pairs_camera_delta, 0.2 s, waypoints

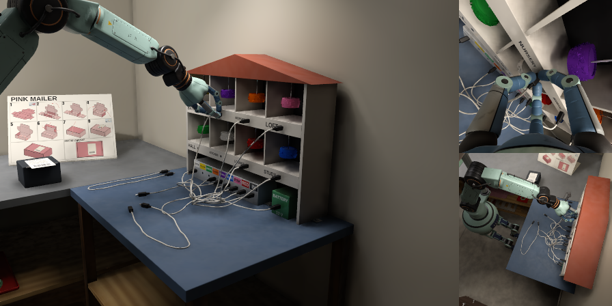R -45 -131 1299, 59 51 63, 80 -25 -55, 9, tips 0 -8 146, 12 7 146, -12 11 146. Base. Camera 454, 1 -97 -24

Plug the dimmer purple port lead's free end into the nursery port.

position x=+3 y=+0 z=+3 rotation rx=+0.3 ry=-0.2 rz=-0.3 grip=-1 thumb thumb_x=+0 thumb_y=-1 thumb_z=+0 index index_x=+0 index_y=+0 index_z=-1 middle middle_x=-1 middle_y=+0 middle_z=+0 | base forward=+0 left=+0 turn_left=+0.0
